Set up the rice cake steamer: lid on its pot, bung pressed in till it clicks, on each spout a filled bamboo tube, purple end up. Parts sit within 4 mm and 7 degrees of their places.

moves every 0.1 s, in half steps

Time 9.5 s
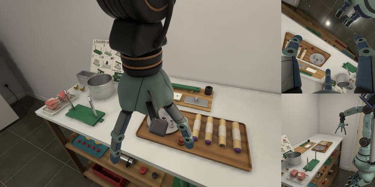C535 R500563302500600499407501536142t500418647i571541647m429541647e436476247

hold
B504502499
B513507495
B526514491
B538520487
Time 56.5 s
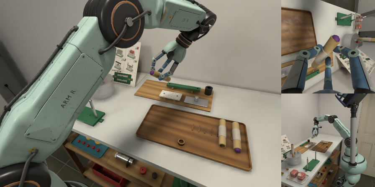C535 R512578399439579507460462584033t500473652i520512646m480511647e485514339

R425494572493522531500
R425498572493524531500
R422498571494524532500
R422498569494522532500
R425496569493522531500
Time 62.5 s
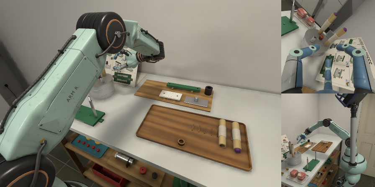C535 R463586444415538536530478593052t500466647i529517646m471517646e472523357

R581504434507478475500
R579504436505478476500
R579504436505478476500
R581504434507478475500
R579504436507478475500
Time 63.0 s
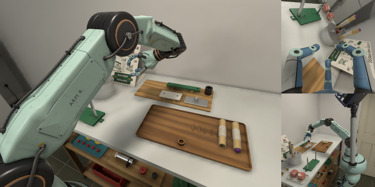C535 R483587427419553524508469595052t500466647i530517646m471517646e481523350

R580502433505478473500
R578502434504480475500
R579502436505480476500
R581502434507478475500
R579500433507478475500
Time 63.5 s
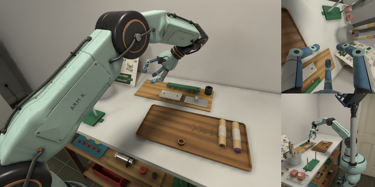C535 R508588407431571512479464591052t500466647i530517646m471517646e488522344

R580498433505478473500
R579500436505478473500
R581504434507478475500
R578508434507478475500
R578512434505480473500
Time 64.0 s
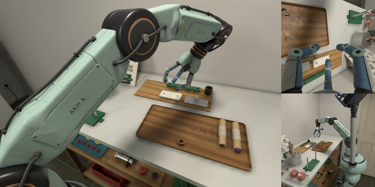C535 R531589388447585505453466582052t500466647i530517646m471517646e493521337

R577514436504480475500
R577518436505480476500
R578524437507480475500
R578528437507480475500
R575530437505480476500
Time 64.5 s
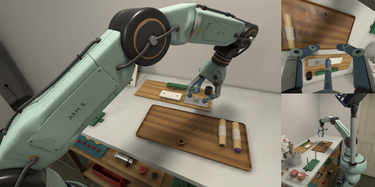C535 R553596370466594503432474569052t500466647i530517646m471517646e498520330

R575534437504480475500
R574538438505480473500
R575540437507480475500
R575540437505482476500
R575538440505482476500
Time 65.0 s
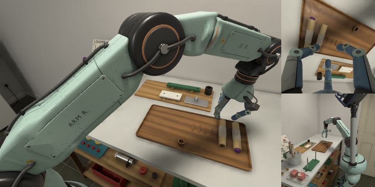C535 R574606353487599504417487553052t500466647i530517646m471517646e503521322

R565542446505482476500
R552550456505482476500
R534550472505486479500
R516544488503490486500
R503528497502494490500
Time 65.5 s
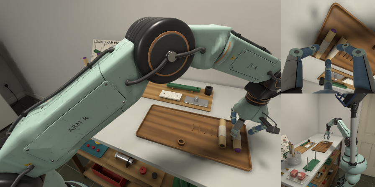C535 R584618345502600508409499541052t500466647i530517646m471517646e506523317

R500512500
hold
R499500501500500500500
hold
hold
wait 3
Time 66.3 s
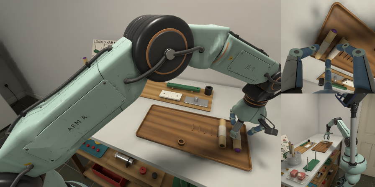C535 R584619345504600508409500540052t500466647i530517646m471517646e505522317

R501520499
R501540499
R500550500
R500550500
R500540500
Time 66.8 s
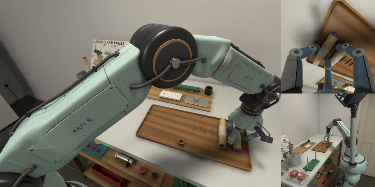C535 R584629345503600508409500540052t500466647i530517646m471517646e508527318

R500530500
R500516500
hold
hold
hold
Rt500505502i495497500m505497500
